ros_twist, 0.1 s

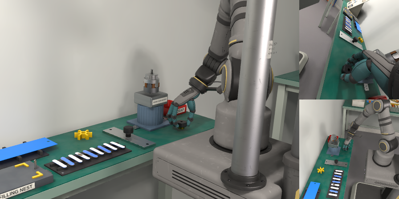R 355 -113 826, 0 0 -100, 46 89 -1, 27, tips 12 19 104, 20 57 105, 5 60 105. Base. Camera -483 821 1264, 70 -66 -28, -68 -73 3

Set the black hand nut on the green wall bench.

twist: {linear: {x: 0.001, y: -0.001, z: -0.013}, angular: {x: 0.04, y: 0.01, z: 0.00}}
gripper: {position: 0.012}
thumb: {thumb_x: 0.000, thumb_y: 0.000, thumb_z: 0.000}
index: {index_x: 0.000, index_y: 0.000, index_z: 0.000}
middle: {middle_x: 0.000, middle_y: 0.000, middle_z: 0.000}
cmd_vel: {linear: {x: 0.000, y: 0.000}, angular: {z: 0.00}}
